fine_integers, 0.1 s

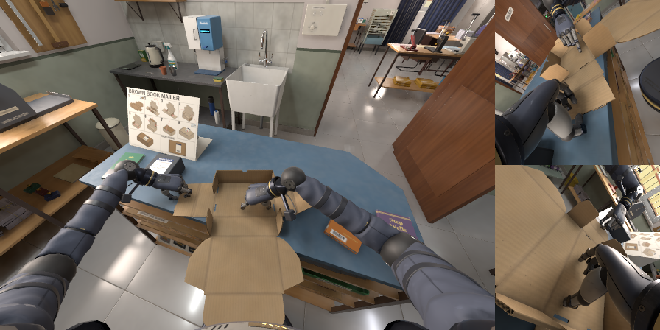R 454 -28 16, 15 1 -99, -1 100 1, 59, tips 13 -5 123, 13 94 125, 6 43 73, -10 41 64, -22 39 59. L 508 270 0, 2 -20 -98, -9 98 -20, 12, tips 17 -27 107, 18 -65 107, 6 -43 75, -10 -41 66, -22 -39 60. Base. Head 0 46. Camera 125 1 589, 70 0 -71, 0 -100 0
45354,-2843,1566,-90,29872,175,5853,1340,-494,12349,1342,9371,12531,634,4346,7269,-999,4076,6438,-2174,3938,5876,50825,27039,38,-1468,31090,-3136,1235,1666,-2691,10709,1768,-6508,10737,623,-4345,7457,-972,-4052,6574,-2150,-3899,5962,0,0,0,-8,8001

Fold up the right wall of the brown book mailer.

45469,-3074,13,-94,30021,-38,5563,1542,-162,12403,1472,9433,12554,635,4347,7280,-1000,4071,6395,-2134,3942,5842,50923,26228,237,-1398,31164,-3317,1044,1833,-2911,10655,1761,-6518,10741,620,-4347,7467,-968,-4056,6618,-2118,-3905,5997,0,0,-5,-16,7999
